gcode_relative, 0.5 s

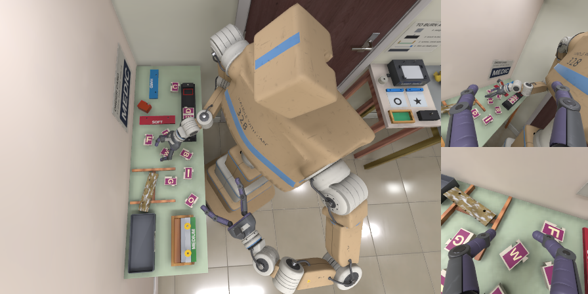R 371 -264 88, 70 -13 -70, -18 -98 0, 64, tips 0 -41 146, 0 40 147. L 279 100 437, 3 -100 -7, -91 -6 42, 126, tips 0 75 146, 0 -74 147. Base. Camera 386 163 1258, -23 -24 -95, -84 54 7

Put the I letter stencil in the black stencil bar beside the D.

T1 G91 G1 X-0.8 Y14.9 Z-10.9 A0.1 B0.3 C-6.5 S64.7
T2 G91 G1 X0.1 Y0.4 Z-0.1
